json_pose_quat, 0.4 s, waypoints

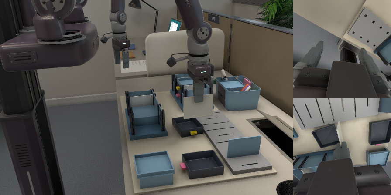R 469 -169 170, 1 1 -100, 0 -100 -1, 2. L 242 340 176, -1 -1 -100, 34 -94 0, 94. Base. Camera 194 -982 534, 11 92 -39, 99 -14 -5
{"right": {"position": [0.469, -0.169, 0.170], "rotation": [0.004, -1.000, 0.000, -0.005], "gripper": 0.002}, "left": {"position": [0.242, 0.340, 0.176], "rotation": [0.003, 0.985, 0.175, -0.005], "gripper": 0.094}, "base": [0.000, 0.000, 0.000]}

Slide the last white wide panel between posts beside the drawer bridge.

{"right": {"position": [0.351, -0.092, 0.216], "rotation": [-0.001, -1.000, 0.000, 0.000], "gripper": 0.000}, "left": {"position": [0.241, 0.340, 0.176], "rotation": [0.004, 0.985, 0.174, -0.004]}}
